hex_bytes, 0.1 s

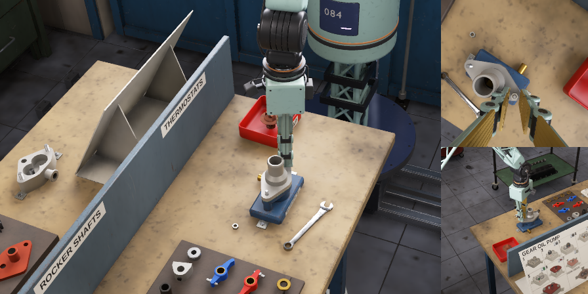R 47 1195 1233, -2 100 -3, 1 3 100, 20. Camera 1296, -6 68 73, 100 9 0

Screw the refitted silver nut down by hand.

8018008007F07E3642E23
